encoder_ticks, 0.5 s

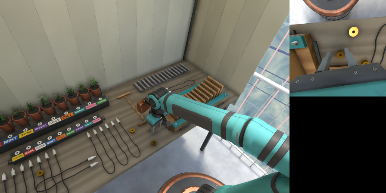R joints -19 -17 128 0 69 -3, 442 131 45, 0 0 -100, -37 93 0, 42. Base. Camera -26 397 805, 66 -27 -70, -36 -93 3
1831,1860,3500,2045,2829,2016,42,0,0,2048

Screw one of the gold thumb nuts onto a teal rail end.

1824,1895,3504,2050,2792,1844,42,0,0,2048
